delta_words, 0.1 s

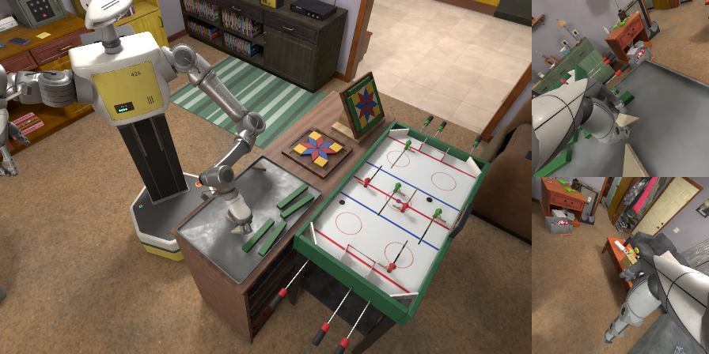R -734 692 650, 0 100 1, 5 1 -100, 104, tips 9 -10 133, 25 112 135, 7 113 135, -11 113 131. L -100 1083 634, 0 100 -1, -66 1 75, 24, tips 15 -30 134, 25 -70 135, 7 -71 135, -11 -45 63. Base. Camera 1129, 0 77 64, 100 0 0

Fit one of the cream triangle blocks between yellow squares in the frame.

R right 0 L right 13 up 27 away 28 tipaway 3 ccw 5 tipleft 3 close 15t501494498i499503499m500503499r500499499 B500500500
